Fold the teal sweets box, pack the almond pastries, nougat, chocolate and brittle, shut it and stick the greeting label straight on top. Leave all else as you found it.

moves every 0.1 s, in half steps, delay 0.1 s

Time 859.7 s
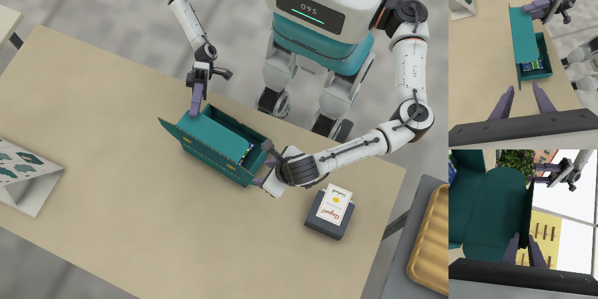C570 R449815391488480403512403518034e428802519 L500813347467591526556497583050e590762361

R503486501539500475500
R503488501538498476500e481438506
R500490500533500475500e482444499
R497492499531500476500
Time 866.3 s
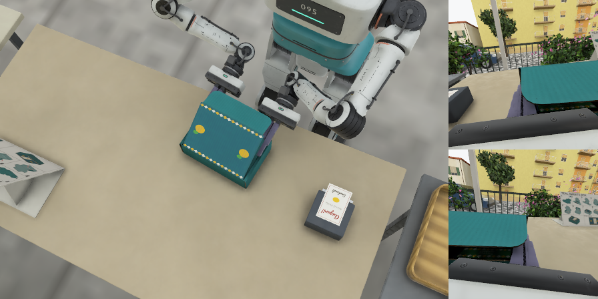C570 R450848405444515419419507558002e428805490 L496848373449516416414495551002e557792376

R495502498504504500540 L499502507503504501540
R495502498504504500539 L500502504503504501537
L500500500
R500500500 L502500499500500500500
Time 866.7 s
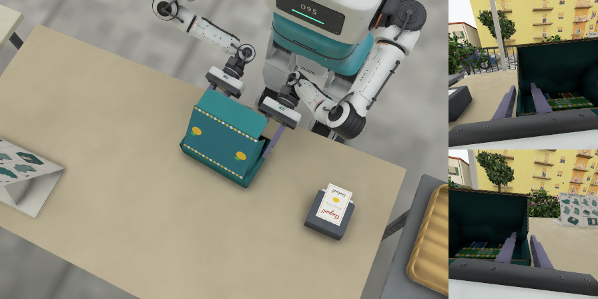C570 R450849405442516420420506559042e428806489 L496849374447516417415494553042e558793376

R500500500500500500500 L500500500
hold
hold
hold
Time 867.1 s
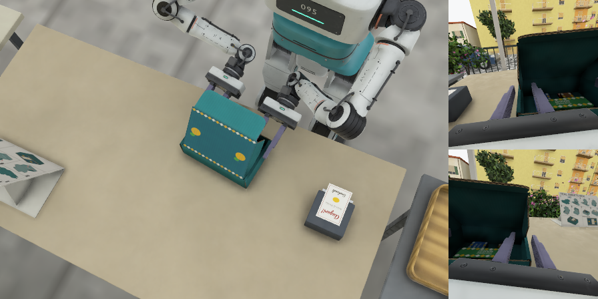C570 R450849405442516420420506559045e428806489 L496849374447516417415494553045e558793376

R507496512500488500505 L507498512500508500505e514504492
R516492528500474500500 L517494530500518500500e531510485
R525490544500458500500e474450604 L526490548500536500500e555504471
R531486554500446500515e480432649 L534488555500552500510e576490460
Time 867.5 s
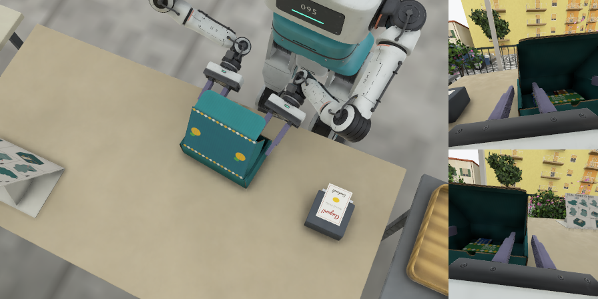C570 R452847409454516413412506548048e426802494 L499848378439516423421494561050e561794374

R519482561502446499500e495408660 L543486541501552497500e595472452
R498480559506452500540e515398652 L547486519502544495506e631466450
R472476557511462500540 L553484491504536488500e675454458
R446470557514474503540 L559480469502528480500e696434477
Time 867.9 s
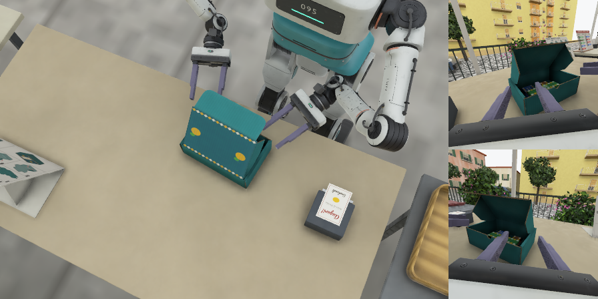C570 R454844422488519403401506513091e424784527 L508845385416520449447495585066e583789364

R424462551512496508528 L544484460493520468500e661426496
R410454539505520513500 L517494458483514455500e588432504
R411442515501534513500 L499498455476510443500
R415436494498540512500 L493496453473508435500e462412496
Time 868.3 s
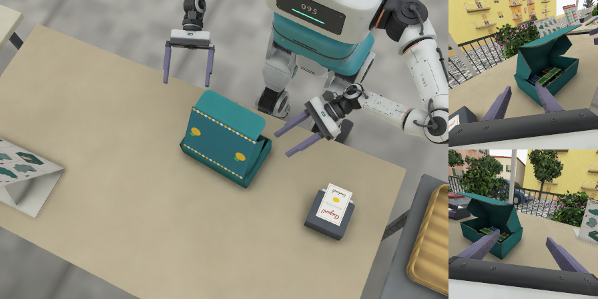C570 R437834432484525405401498516128e436767550 L516842377419541458461515591066e615775362

R423438476499540509500 L497492451472506433500e435396501
R436444460503538503500 L505486448474504433500e407372517
R450450447506532498500 L509478444476500432500e402364534
R463458437508526492500 L513468443481498432500e424390542
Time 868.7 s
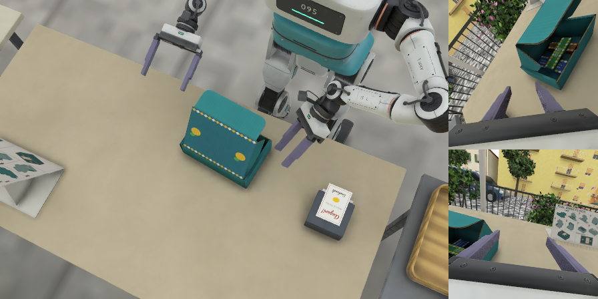C570 R422821425456525414410494543128e435768549 L515840366444566450481548586066e602751363

R475464430510520487500 L516458444485498433500e449432534
R486472424514514481500 L516446444491498430500e463466522
R494480418516512476500 L514438451497498430500e461480516
R504488412520508470500 L503428471511502437500e458478519
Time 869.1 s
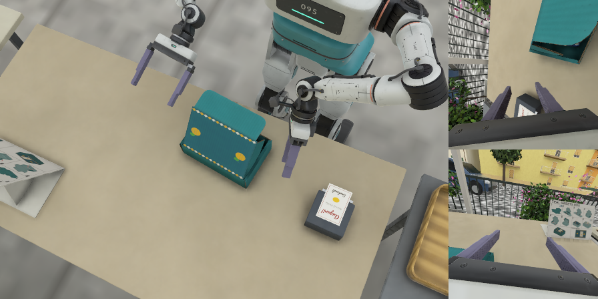C570 R417813409449537423417499555128e425773533 L518829353482580443509559580066e590734370

R516496407527502465500 L486424493523506447500e455476523
R529504408531498461500 L464432523533512465500e454488519
R539514410535494459500 L443446550540518481500e455502512
R550524417538492456500 L430464566540518492500e452512509
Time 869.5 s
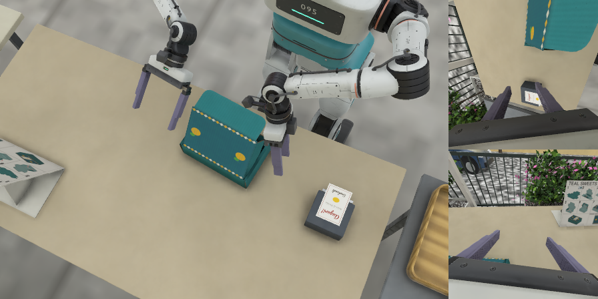C570 R421812388461565434418509557128e419771506 L513813355508591460532536588066e580730374

R558532422540490455500 L427478574536518498500e449518508
R567540431542486455500 L426488576531518502500e450520510
R571546442543484456500 L427492574526516505500e451522512
R571550453541486459500 L430496572522514506500e452522514
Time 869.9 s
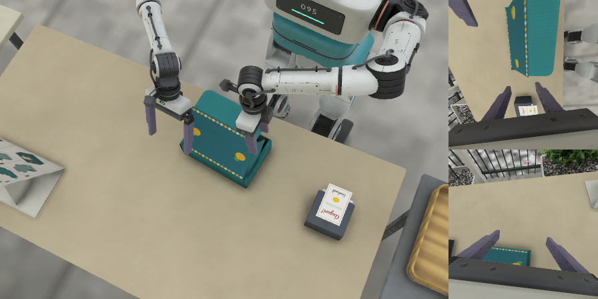C570 R434820372493590458418519554128e422767477 L496808371505599485545511589066e569734376

R569550463539486464500 L433500569520514507500e453520517
R555542475530488473500 L447502555518510506500e463516515
R537528485518492482500 L463500537512506504500
R518516492510496492500 L482500520505504502500
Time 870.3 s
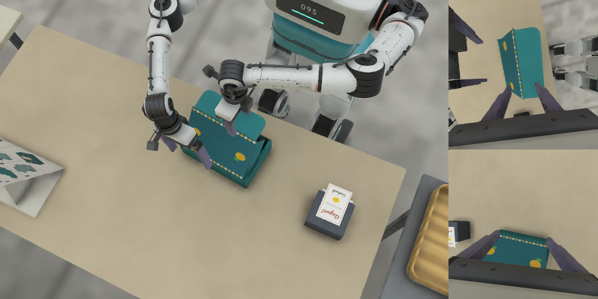C570 R448830365520597484418525552128e436770452 L484808384501600499552501585066e559738380

hold
L500500500
hold
hold
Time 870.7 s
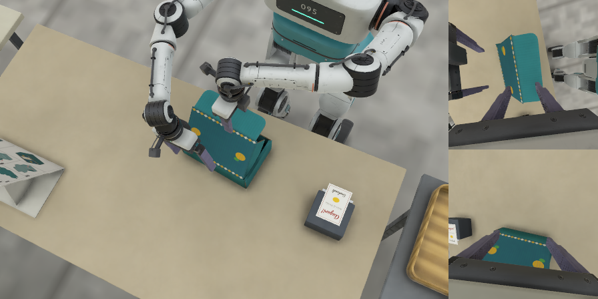C570 R449831364522597487418526551128e439771448 L482808386500600500553500584066e557739381

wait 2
R499498498
hold
R500500500
hold
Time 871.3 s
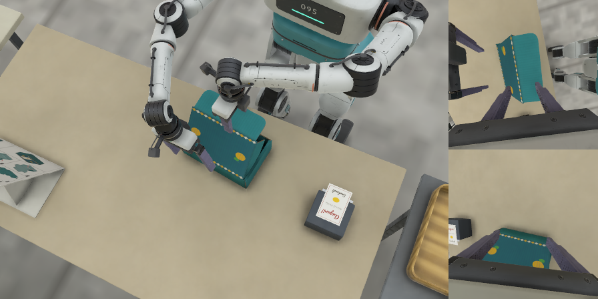C570 R449831364522597486418526551128e439770448 L482808386500600500553500585066e557739381

hold
R501514502 L502516504
R503532503 L504534505
R504550505 L507548506
R507562506 L508556510
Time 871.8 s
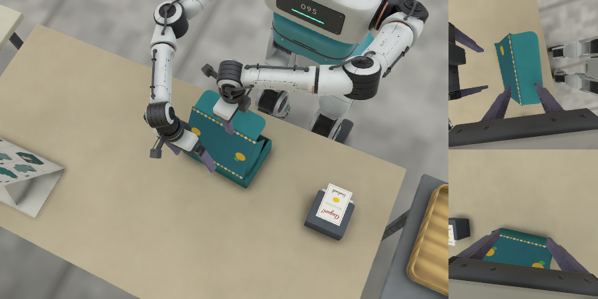C570 R449835364522597486418526551128e439772449 L483813387500600500553500585066e557740380

R508564508 L506552510
R506560510 L506544510e502510495
R507558512 L507538512
R508556514 L511538515500500500493
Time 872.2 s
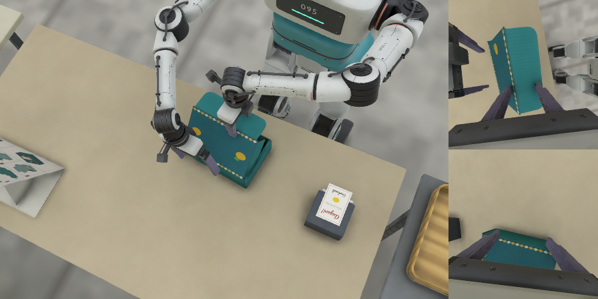C570 R451849366522597486418526551128e438779450 L484824389500600500553500585066e558744377

R509552516 L511542517499500503500
R509546516 L511544515495500504500
R506530510 L505534507488500507500
R504512505 L500520500481500512492
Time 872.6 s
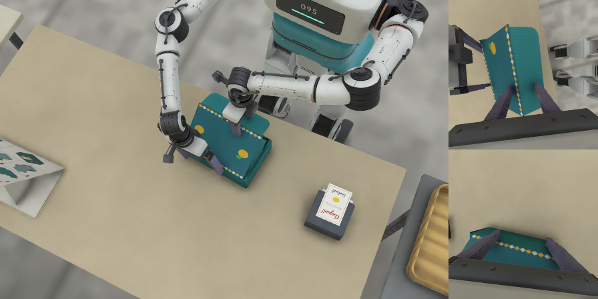C570 R453860370521597486418526551128e437785453 L487832392498600497553504585059e559746376

L496512495478500514500e503470512
R503502503 L496508495476500514500
L495508493474500515500
L496508491474500515496
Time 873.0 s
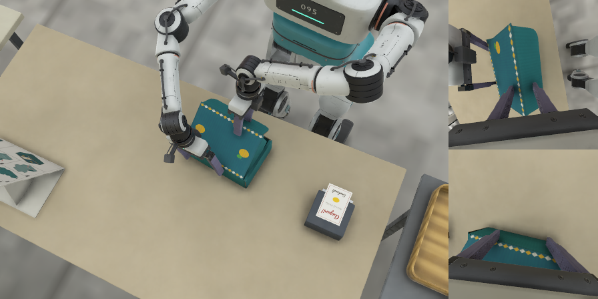C570 R453861370521597486418525551128e436786454 L486835392487597479552524582052e559741378

L497508493474500515500
L497508493474500515500
L497508493475500517500
L497510493474500515500
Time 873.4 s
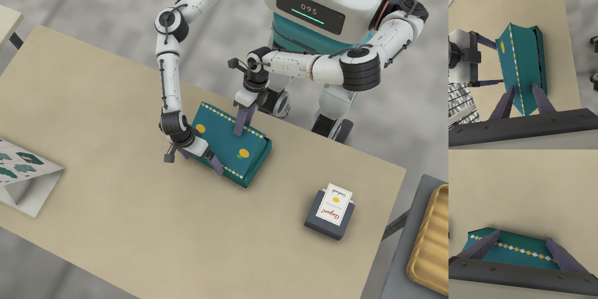C570 R453861370521597486418525552128e436786454 L486836391475589462548546575048e556736382

L498514494474500515500
L500520500476498514500e463516522
L504528505479498513500e464538508
L506532508482500510503e470552500
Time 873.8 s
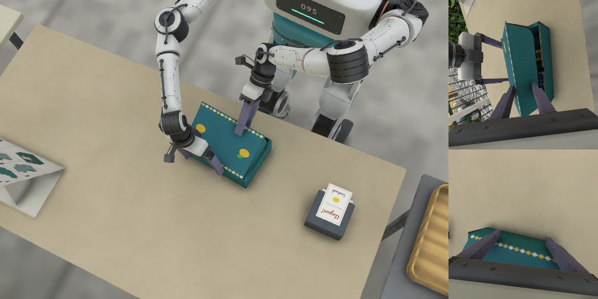C570 R453861370521597486418525552128e436786454 L486839391466577446541564565048e550737388

L506532510494500502500e485548489
L506530510507500495500e502536480
L505520507517500489500e521528467
L504514505524500484497
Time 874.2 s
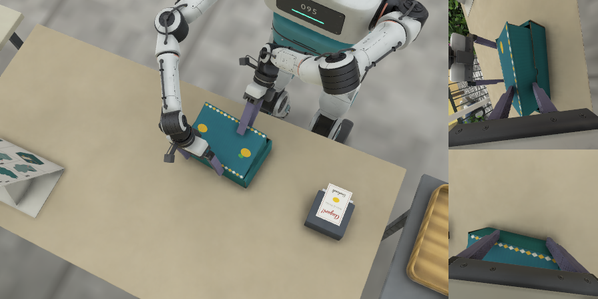C570 R453861370521597486418526552128e436786454 L487846393465576445541565564051e547746386

L504510505525500483500
R501500502 L504510505526500485500
L505510507528500484500
L506510508527500482500
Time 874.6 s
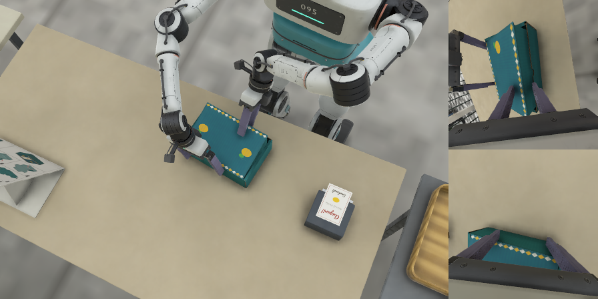C570 R453861370521597486418526552128e436786454 L488847394475589461547546575049e553748380

L506512510527500482500
L506514510527500482500
L506518508524500486500
L505520507521500487500
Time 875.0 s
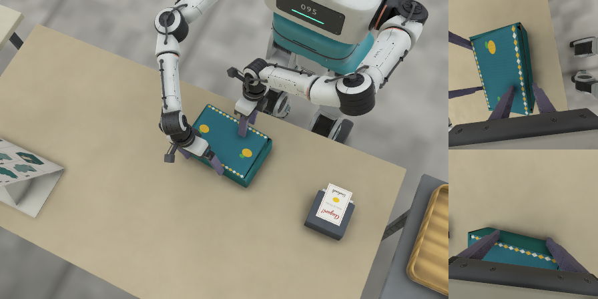C570 R453861370522597486418526552128e436786454 L489850396487597480552524582049e556752375

L504522505519500488500
L502522504516500491500
L501514502
L500504500502500499500
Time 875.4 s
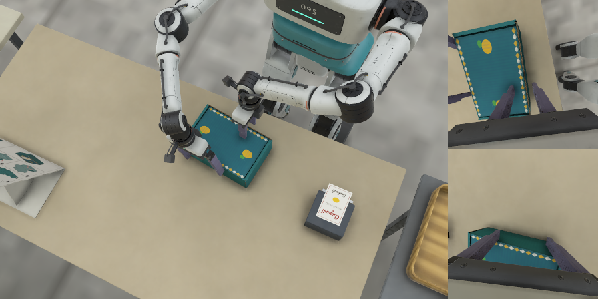C570 R453861370522597486418526551128e436786454 L490854397495600493553509584049e557759374

hold
hold
R498484501501500502460 L500496500
R496466502504500505460 L500490500
R492450501506500508460 L500480500e501484502
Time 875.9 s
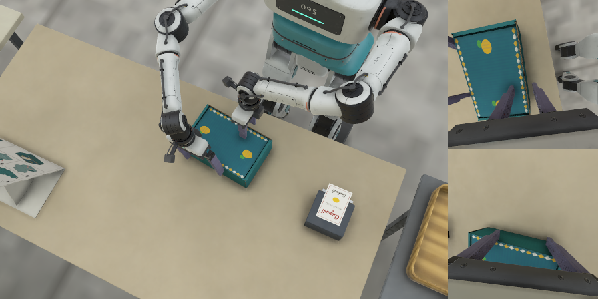C570 R453859370521597486418525552128e436786454 L490854397495600493554509584049e557759373

R491440504506500510500 L501474497e500476504
R489446520507500512460 L505476485499500498500e510482498
R486462538509500511460 L512482471
R482482562510502513460e473474533 L519488451
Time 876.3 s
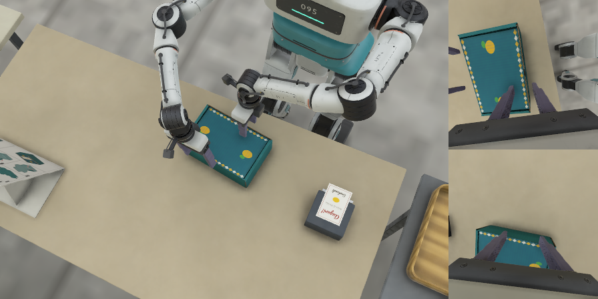C570 R451848372513599491417516553088e436779453 L490849396495600493554509584049e558756373

R481496579510500513460 L524494438502500499500
R482504588510500513460 L529498434
R481506586510500513460 L527498435
R483510579509500511471 L525502440
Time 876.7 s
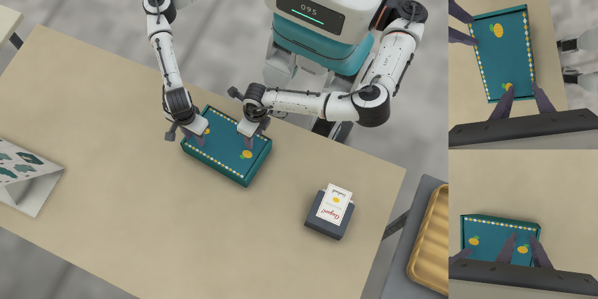C570 R447846388503600497416504554029e428775463 L495847384496600494554508584049e567756369

R487514564508500510500 L521510450
R492528538 L511522469
R496538517503500503500 L505532487502500499500e499510498
R500540504 L501536497e494510500
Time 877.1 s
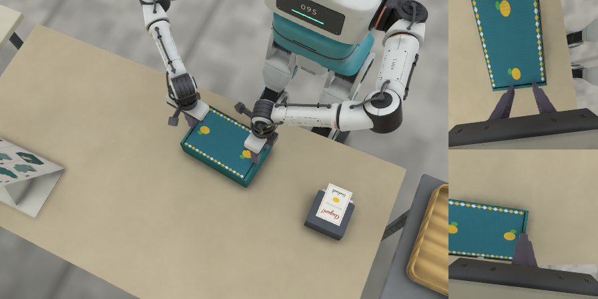C570 R444849402496600502416495554000e425775471 L500849373496600494554508584049e573758366

R502532499 L498530501e494512500
R498526501 L500528500e496514500
Le496514500
hold
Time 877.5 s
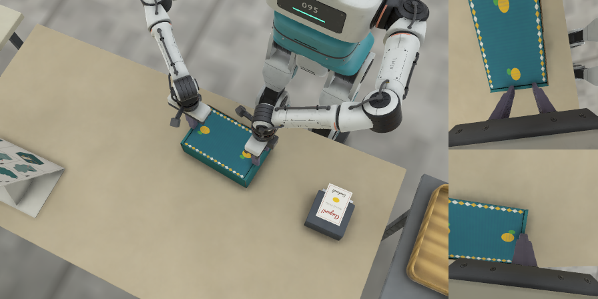C570 R444853402494600502416494554000e425776471 L500852373496600495554507584048e572759366

hold
R498510501 L499514498
R498490501 L501498497
R500458500 L504472498
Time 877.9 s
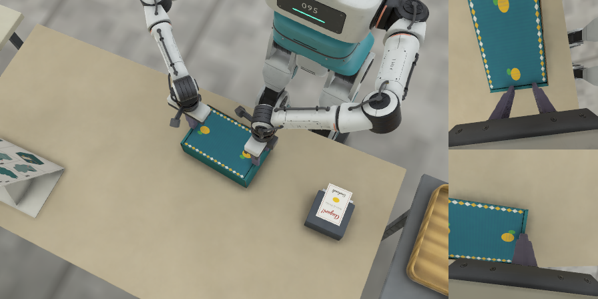C570 R444852402495600502416494554000e425776471 L500852373496600496554506584049e572759366

R502428499 L509448496
R500432500 L528446489
R500456500 L549464477
R500480500 L569484467e568482487
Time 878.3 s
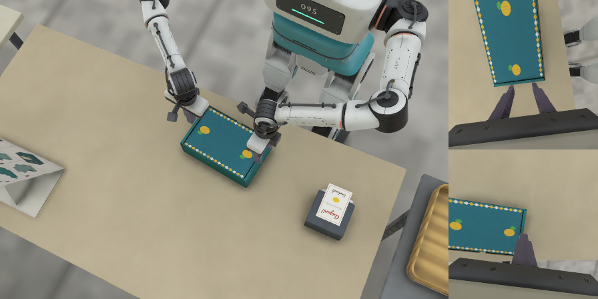C570 R444841402495600502416494554000e424772472 L503844372496600494554507584049e577755365

L580498463e575488488
L584504463e580498490
R499500498e501492497 L584506463e582502494
L579506465
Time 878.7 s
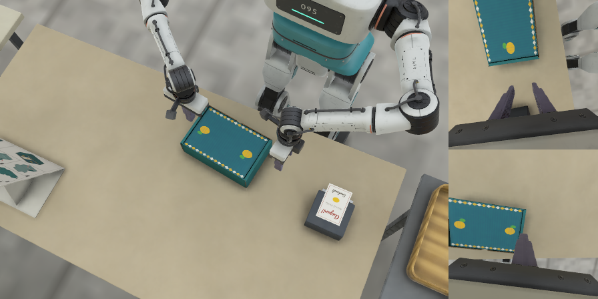C570 R444838402495600503416494554000e424771472 L519842364496600494554507584049e594752362

L570506471
L554504478
L534502484
L516502491
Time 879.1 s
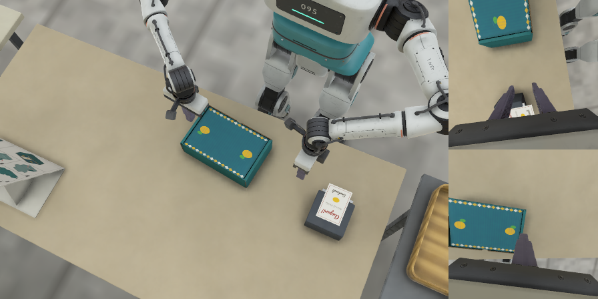C570 R444838402495600503416494554000e424770472 L535843358495600495554507584049e609754363

hold
hold
L500500500
B491500504
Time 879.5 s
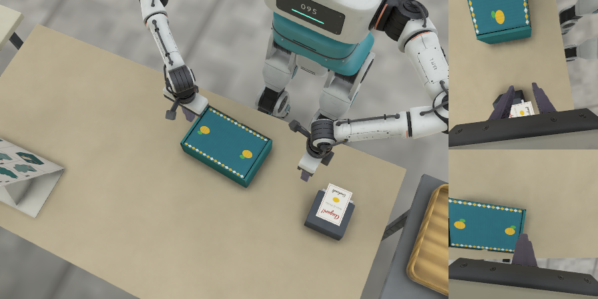C570 R444838402495600503416494554000e424770472 L537843357496600495554507584049e611754363

B477500511
B466500515
L503496503498500501500 B467500515
L500500500 B479499509
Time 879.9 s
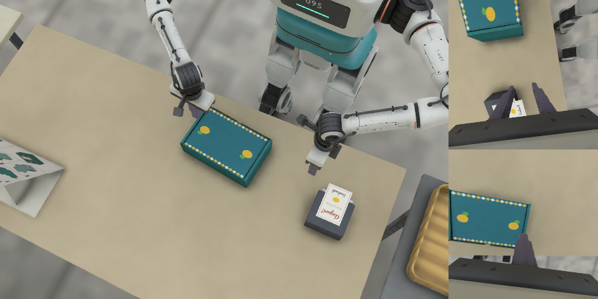C570 R451838406495600503414494552000e429770475 L544843363496600495551507586049e619754372

hold
hold
hold
hold
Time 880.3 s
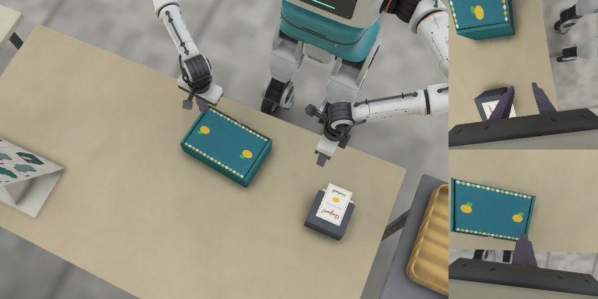C570 R454838409495600503414494550000e432770478 L549843368496600494550507586049e623754377

hold
hold
R504498488499492498500 L506504494491502510486
R512494474499482498500 L516508486480506520500
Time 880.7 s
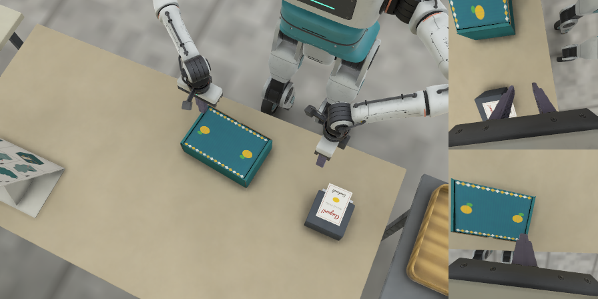C570 R454838409495600503414494550000e432770478 L549843368496600494550507586049e623754377

R520488455497468497500 L529510475467510533500
R525484440496458495500 L535512468456514544500
R527482435495454493500 L535512472456516548500
R528482432495452493500e515502476 L531506474456516548500e633578590
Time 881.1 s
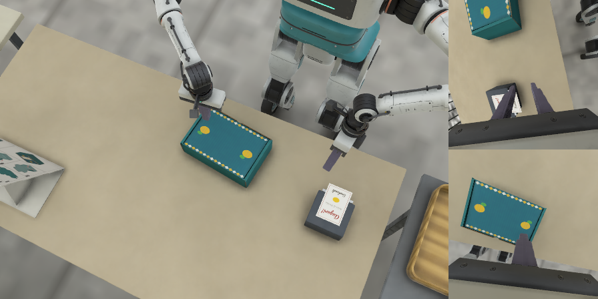C570 R458836400498600500405498530000e435770471 L554845363472592472551539577034e644760384

R523486445496460495500e528494460 L528502477461512540500e601566591
R516492462497474499500e523492470 L524500483471508525500e563536568
R509494473497482499500 L516500486479506518500
R507494478497486497500 L515500488481506518500
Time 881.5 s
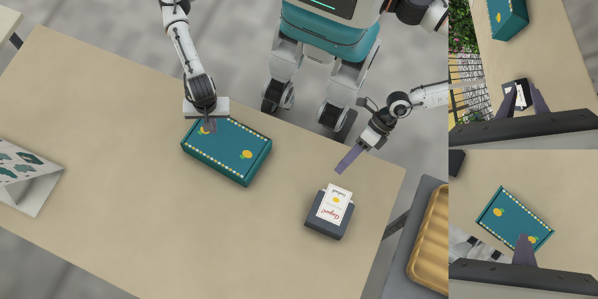C570 R463833388502600498400502501000e441769462 L560846358445569453541571557035e667773401

R508494480497486499500 L515500488483506517500
R510494479497486499500 L516502490483504517500
R508496480499486498500 L516502490483504517500
R507498485499490498500 L514500491483506517500
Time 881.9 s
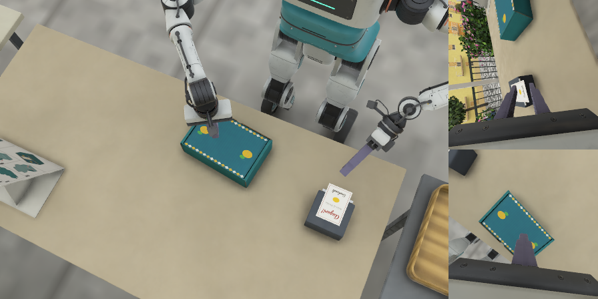C570 R465832384504600497401504489000e444768459 L564846356435555447533583546035e672774408

R505498490497494499500 L514500491484506514500
R504498492497494499500 L514500493484506514500
R502498493500494500500 L514498491485504516500
R504498492500494500500 L512498493485504516500
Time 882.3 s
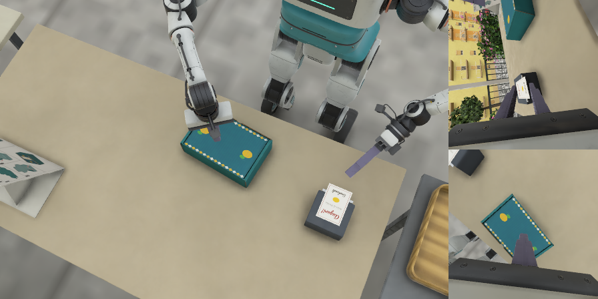C570 R466831381505600496402505483000e446769457 L567847354427540444525591533035e673774410

R504498492500494500500 L511498496485506516500
R502498493500496500500 L511498496483506519500
L514498493482506519500
L513500495485506516500
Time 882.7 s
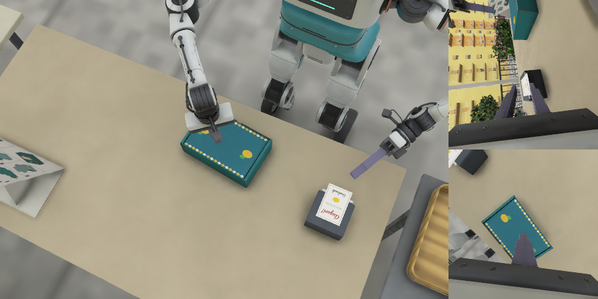C570 R467831379506600497402505479000e447768455 L570847352421524443513597522035e672776408

L506500500
hold
hold
hold
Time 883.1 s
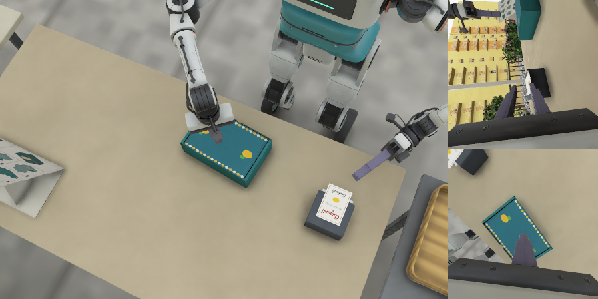C570 R467831379506600496402505479000e448768455 L572847352418514444507599515035e670778406

L491508493
L480518486
L472526481
L468528477
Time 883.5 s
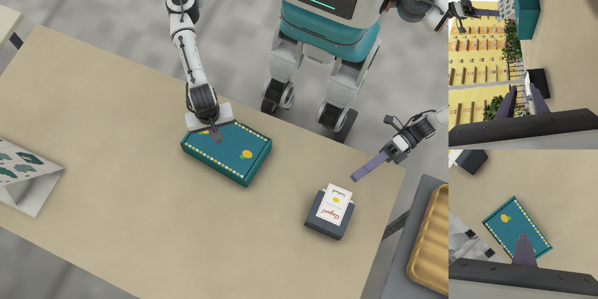C570 R467830379506600496402505479000e448768455 L570848351418514444507599515035e668780404

L468520476
L468512477500500500465
L474508482
L478504487
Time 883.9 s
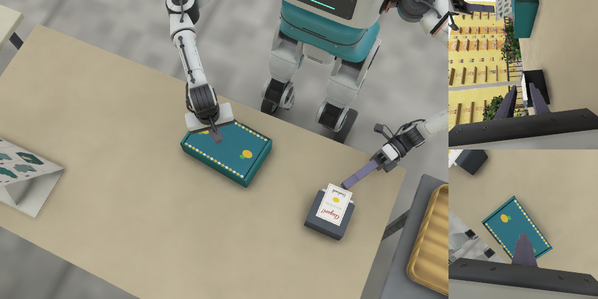C570 R467831379506600496402505479000e448768455 L562853345418514444507599515035e662785398

L488502491
hold
L500500500
hold
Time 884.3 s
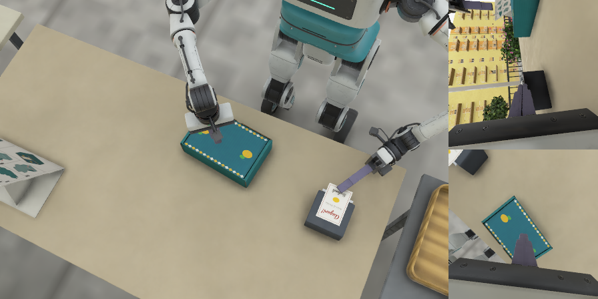C570 R467831379506600496402505479000e448768455 L560854344418514444507599515000e660786396

hold
L506486504
L514470508
L523456515
